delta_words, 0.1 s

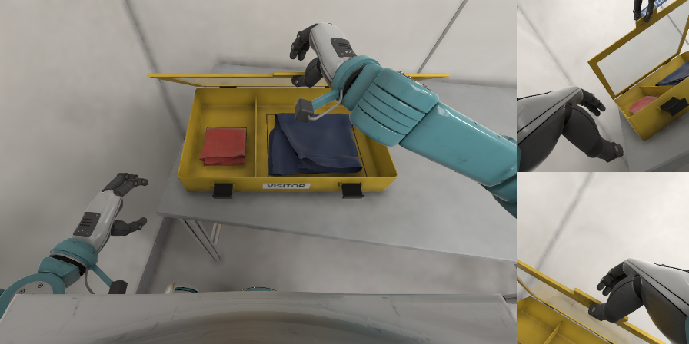R 73 262 397, -33 74 59, 1 -62 78, 29, tips 15 24 125, 21 68 125, 4 68 126. L -254 458 209, 19 79 58, 0 59 -81, 69, tips 15 -5 124, 21 -89 125, 4 -89 125. Base. Head 0 58. Camera 603, 0 85 53, 100 0 0

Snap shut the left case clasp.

R down 27 near 24 tipaway 2 close 4t500503499m500499499 L right 26 down 13 near 6 tipaway 3 cw 1 tipright 2 open 5t500502500i500498500m500498500
